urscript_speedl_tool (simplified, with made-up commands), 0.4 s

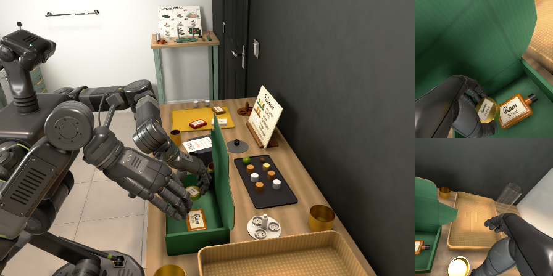R -107 417 468, 7 97 23, 96 0 -27, 96, tips 15 -12 123, 21 106 124, 4 106 125, -13 107 122, -28 104 102. L -60 615 717, -1 100 1, -98 -1 -18, 46, tips 16 -14 124, 21 -75 125, 4 -75 125, -13 -69 121, -28 -71 109. Base. Camera 731, -1 51 86, 100 3 0

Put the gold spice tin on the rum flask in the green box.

right: speedl(in_tool([0.000, 0.000, 0.000, 0.00, 0.00, 0.00]), a=5)
right: rq_move(0)
right: set_thumb([0.000, 0.000, 0.000])
right: set_index([0.000, 0.000, 0.000])
right: set_middle([0.000, 0.000, 0.000])
right: set_ring([0.000, 0.000, 0.000])
right: set_little([0.000, 0.000, 0.000])
left: speedl(in_tool([0.053, -0.001, 0.010, 0.02, 0.01, 0.11]), a=5)
left: rq_move(173)
left: set_thumb([0.000, 0.000, 0.000])
left: set_index([0.000, 0.000, 0.000])
left: set_middle([0.000, 0.000, 0.000])
left: set_ring([0.000, 0.000, 0.000])
left: set_little([0.000, 0.000, 0.000])
set_base([0.000, 0.000, 0.000])
